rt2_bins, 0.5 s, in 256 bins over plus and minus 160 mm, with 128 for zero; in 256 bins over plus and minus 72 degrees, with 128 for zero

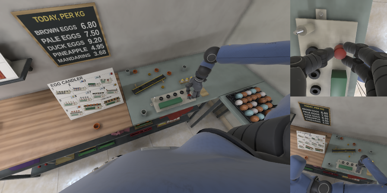R 520 -499 65, 0 0 -100, -100 -8 0, 14, tips 0 -19 176, 15 18 177, -15 17 178. Base. Head -14 56. Camera 123 -27 790, 54 -13 -83, -25 -97 0

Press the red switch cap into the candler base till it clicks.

0 126 129 118 125 126 128 255 128 133 125 128 124 127 128 123 125 128 128 128 128 128
